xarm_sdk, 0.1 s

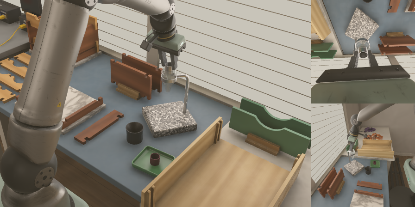R 609 35 1001, 30 2 -95, -6 100 0, 29. Camera -256 -542 1583, 66 48 -58, 60 -80 4
arm.set_servo_cartesian([609.3, 34.5, 1000.8, 179.9, 17.4, -176.5])
arm.set_gripper_position(223)

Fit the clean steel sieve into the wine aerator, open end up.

arm.set_servo_cartesian([609.3, 34.5, 999.8, 179.9, 17.4, -176.5])
arm.set_gripper_position(370)
